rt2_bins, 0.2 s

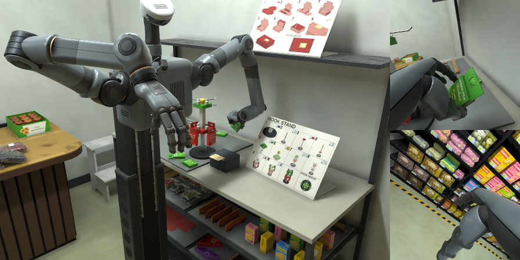R 525 -303 520, 0 0 -100, 100 0 0, 96, tips 17 -13 122, 29 106 123, 6 107 125, -18 107 121. L -45 623 182, -31 47 -83, 95 9 -30, 33, tips 16 -11 123, 26 -77 125, 6 -45 64, -13 -42 57. Base. Camera 1100 -736 806, -70 63 -35, 67 74 -1

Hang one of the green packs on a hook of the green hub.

0 128 128 128 128 128 128 0 128 128 128 128 128 128 128 128 128 128 128 128 143 108 146 154 117 174 207 128 128 128 128 128 128 128 128 128 128 128 128 128 128 128
